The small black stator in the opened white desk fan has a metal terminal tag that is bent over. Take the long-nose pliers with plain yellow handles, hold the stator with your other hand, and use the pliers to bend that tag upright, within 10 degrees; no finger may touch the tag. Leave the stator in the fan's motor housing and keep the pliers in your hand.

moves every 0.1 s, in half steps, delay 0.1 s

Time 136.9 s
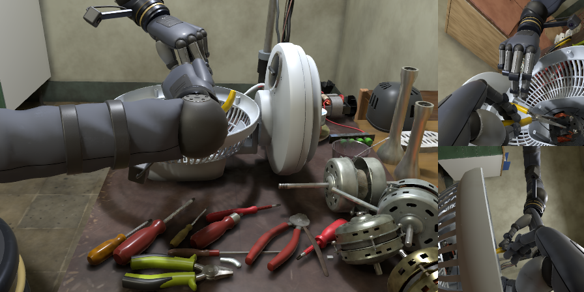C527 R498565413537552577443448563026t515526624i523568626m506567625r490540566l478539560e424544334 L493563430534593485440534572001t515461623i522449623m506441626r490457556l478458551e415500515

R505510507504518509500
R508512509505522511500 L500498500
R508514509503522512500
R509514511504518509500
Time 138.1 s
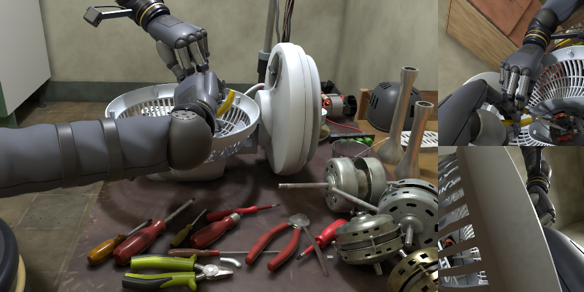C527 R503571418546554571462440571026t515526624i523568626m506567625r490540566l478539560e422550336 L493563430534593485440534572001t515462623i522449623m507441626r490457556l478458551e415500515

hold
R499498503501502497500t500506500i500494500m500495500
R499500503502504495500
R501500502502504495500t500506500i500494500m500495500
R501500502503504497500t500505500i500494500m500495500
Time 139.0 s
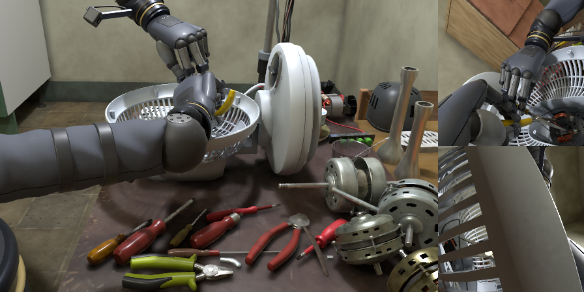C527 R503571419550551570462440571009t515534625i524558626m506558626r490540566l478539560e420552336 L493563430534593485440534572001t515462623i522449623m507441626r490457556l478458551e415500515

Rt501511497i499495498m500497498r500500498l500500499
Rt501519493i498493496m499495496r500500497l501500497
Rt502522492i498490496m499492496 Lt500487495m499514492
Rr500500497
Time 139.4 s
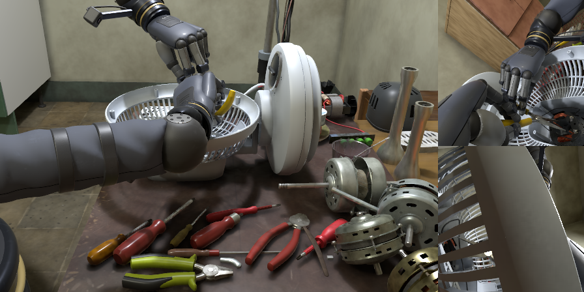C527 R503571419550551570462440571007t515536624i524557626m506557625r490540564l479539558e420552336 L493563430534593485440534572001t515462623i522449623m507441626r490457556l478458551e415500515

Rt502519493i498489496r500500497l501500497
Lm498513493
Rr500500497 Lt499491497i500499500m498509495
Rr500500497l500500498 Lt500497499m499503499
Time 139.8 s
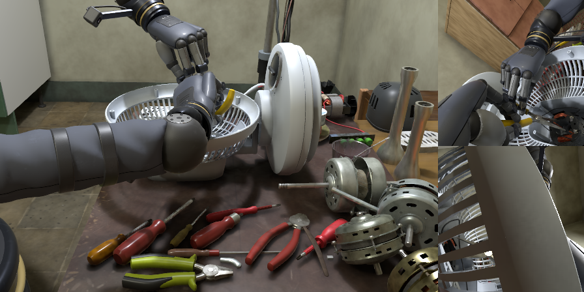C527 R503571419550551570462440571006t514536624i524557626m506557625r490540561l479539555e420552336 L493563430534593485440534572002t515462624i522449623m508442625r490457556l478458551e415500515

Lt500501500m500499500
Rr500501497l500500498 Lt500502500i500498500m501498500
Lt500503500i500497500m501497499
Lt500504500i500495501m501496500
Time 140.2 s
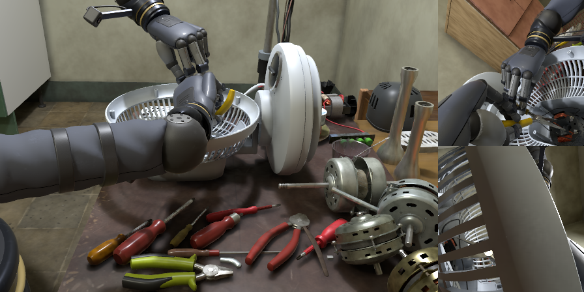C527 R503571419550551570462440571006t514536624i524556626m506557625r490540558l479539553e420552336 L493563430535593485440534572006t516464624i522448623m508440625r490457556l478458551e415500515

Rt503519493m500491496r500501499l500501499 Lt500505500i501492501m499496500r500502504l500501504
Lt499504500i501492501r500501504l500501503
Li501493501m498499500r500502507l501502506
Rr499501499l500501499 Lt500502500i501496501r500500504l500501503
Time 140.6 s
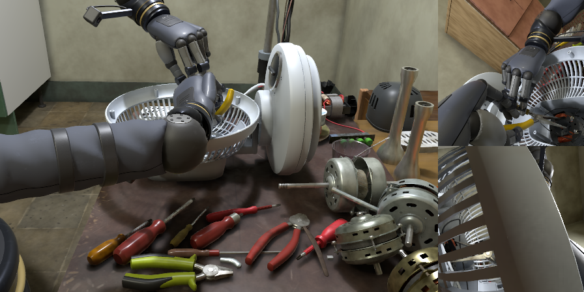C527 R503571419550551570462440571006t514536624i524556626m507558625r490541557l478540552e420552336 L493563430535593485440534572017t515469624i523439624m507436625r490458559l478459554e415500515

Lr500500504l500500503
L499500503i500499501r500500502l500500502
L497498503r500500502
L494494502r500500502
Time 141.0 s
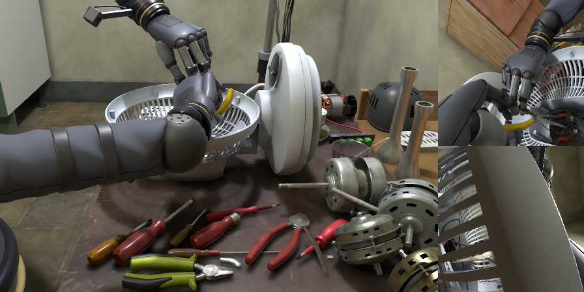C527 R503571419550551570462440571006t514536624i524556626m507558625r490542556l478541551e420552336 L493563431535593485440534572020t515471624i524436625m506435625r490459564l478460558e415500515

L492488501l501500501
L489480500r500501501
L486476502r500501501e493474503
Rt504519493r500501500l500501500 L482474503e488472507
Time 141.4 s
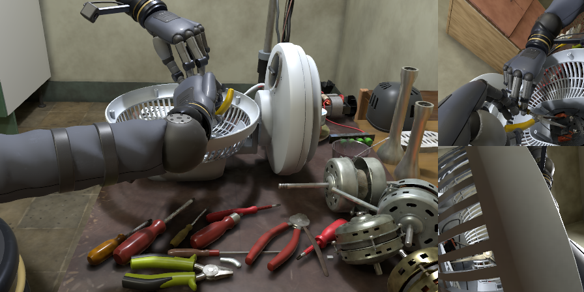C527 R503571419550551570462440571006t514536624i524556626m507558625r490542556l478541551e420552336 L491560431535593485440534572020t515471624i523436626m506435625r490459566l479460559e414497516

L482472503e487478510
L484478504e489486509
L486484504e491490508
L492492501e493492505
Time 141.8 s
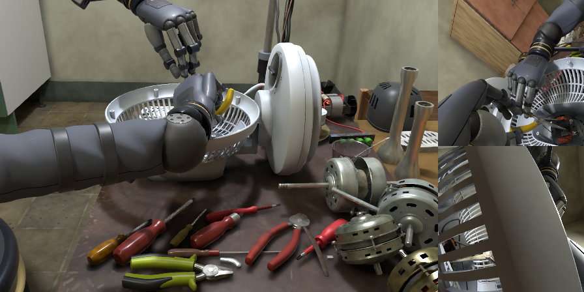C527 R503571419550551570462440571006t514536624i524556626m507558625r490543556l478542551e420552336 L487555432535593485440534572020t515471624i523436626m506435625r490460566l479460559e411494518

Le498496501
hold
hold
R499498503498502501500
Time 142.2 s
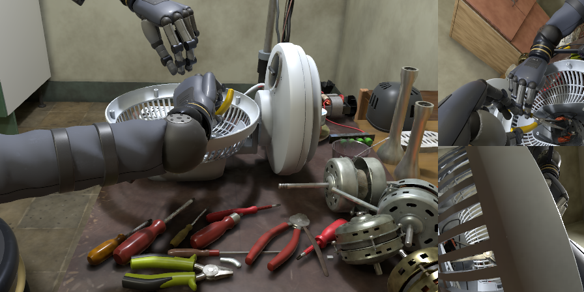C527 R503571419550551570462440571006t514536624i524556626m507558625r490543556l478542551e420552336 L487554432535593485440534572020t515471624i523436626m506435625r490460566l479460559e411493518

R498498505498504501500
R495498504t505519493m498490496
R497500503498502501500
R499504503497504499500
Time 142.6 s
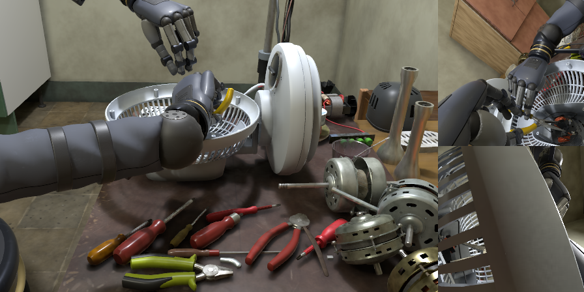C527 R502571420551552568464441572006t515536624i524556626m506557625r490543556l478542551e420552335 L487554432535593485440534572020t515471624i523436626m506435625r490460566l479460559e411493518

R499504503496506500500
R499504498
R503502497498502501500
R505502491
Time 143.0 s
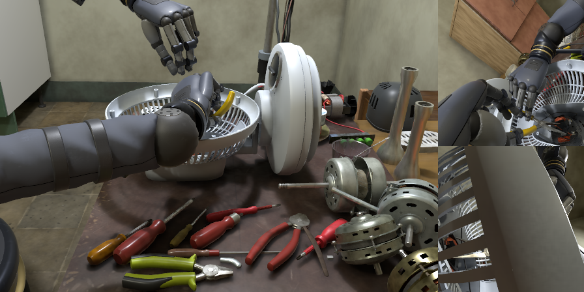C527 R503572420553554565466443575006t515536624i524556626m506557626r490543556l478542551e419553333 L487554432535593485440534572020t515471624i523436626m506435625r490460566l479460559e411493518

R504500490
R503498488
R504498490
R503498492
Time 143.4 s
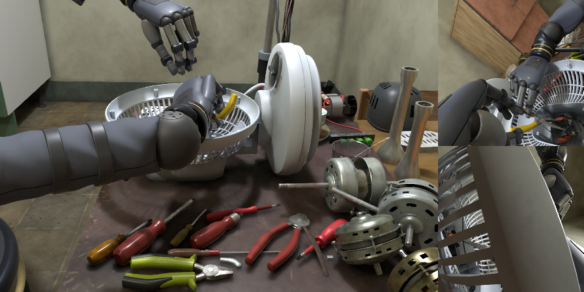C527 R504573417553554565466443575006t515536624i524556626m506557625r490543556l478542551e419552333 L487554432535593485440534572020t515471624i523436626m506435625r490460566l479460559e411493518

R502498495
R501496497
R497492499
R496488500
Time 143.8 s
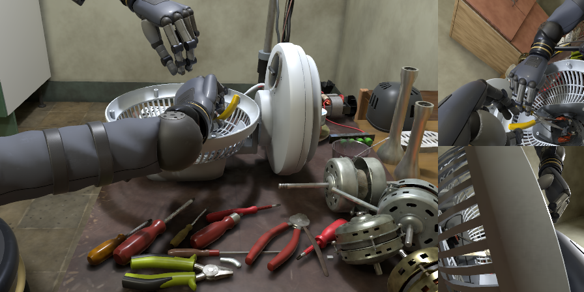C527 R504572417553554565466443575006t516536624i524557626m506557625r490543556l478542551e419552332 L487554432535593485440534572020t515471624i523436626m506435625r490460566l479460559e411493518

R496486502t502519493i498489495
hold
R498496501
hold
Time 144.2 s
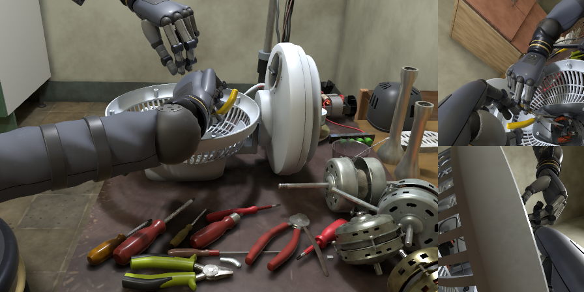C527 R503570417553554565466443575006t515536624i524556625m506557626r490543556l478542551e419552332 L487554432535593485440534572020t515471624i523436626m506435625r490460566l479460559e411493518

hold
L495508504t500498501i500504500m500504500
L492520506t500497501
L491528508t500496501
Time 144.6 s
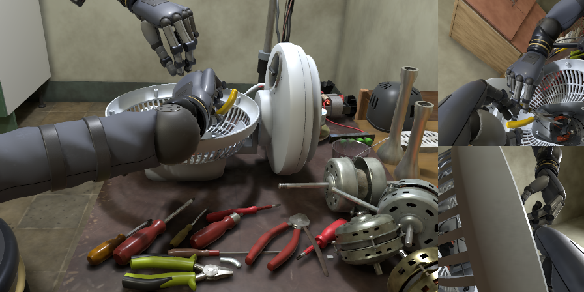C527 R503570417553554565466443575006t515536624i524556625m506557626r490543556l478542551e419552331 L486556433535593485440534572016t515470625i523439626m506438625r490460566l479460559e410495519

L491532508t500495499i500503499m500502499
L492532506t500498500i501500500m500501500
L494530502i500499500
L506524498i500499500
